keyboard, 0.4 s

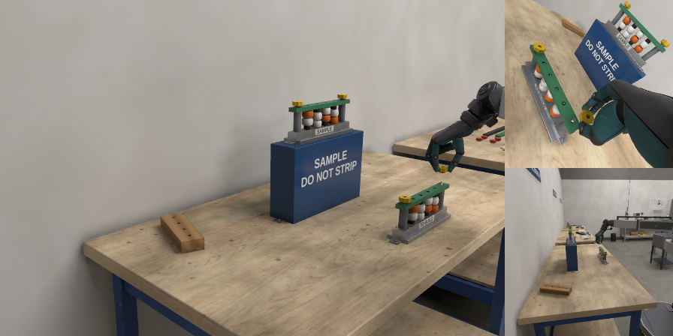R 544 375 1347, 0 100 0, -97 0 25, 21, tips 15 31 121, 24 65 123, 6 67 123, -8 28 64, -17 31 56. Base. Camera 526, 0 27 96, 100 0 0

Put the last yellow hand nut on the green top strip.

> f1 s1 x15 thumb 0 -6 2 index 0 3 0 middle 0 2 1
